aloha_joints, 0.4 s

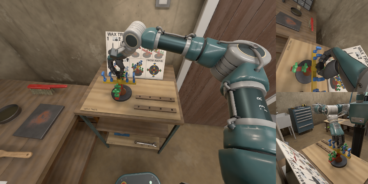R joints 100 28 -89 93 90 -58 13, 568 63 1041, 0 0 -100, 59 81 0, 22, tips 15 27 124, 24 64 125, 6 65 125, -10 41 57, -22 41 51. Torso joints 656. Camera 132 -9 1375, 66 -5 -75, -8 -100 0
[1.739, 0.494, -1.561, 1.629, 1.576, -1.020, 0.231, 0.23, 0.015, 0.027, 0.124, 0.024, 0.064, 0.125, 0.006, 0.065, 0.125, -0.010, 0.041, 0.057, -0.022, 0.041, 0.051, 0.656]

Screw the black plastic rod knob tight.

[1.831, 0.390, -1.653, 1.735, 1.204, -1.308, 1.239, 0.07, 0.016, 0.044, 0.120, 0.022, 0.057, 0.123, 0.006, 0.057, 0.122, -0.010, 0.042, 0.056, -0.022, 0.041, 0.051, 0.657]
